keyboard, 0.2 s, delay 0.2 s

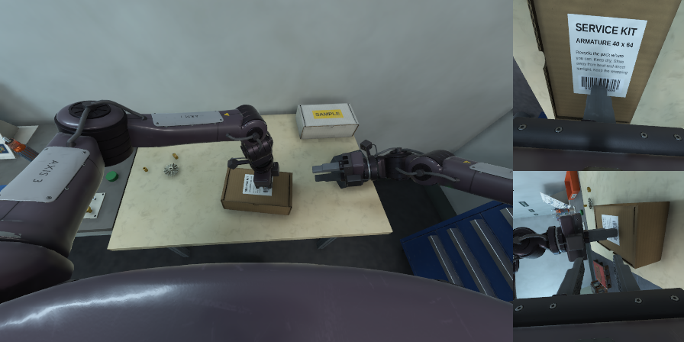R 184 534 321, -92 38 10, 38 93 -4, 40. L 42 630 337, 21 98 -2, 11 -1 99, 0. Base. Head 0 58. Camera 1503, 0 85 53, 100 0 0

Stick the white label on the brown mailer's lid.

R> w1
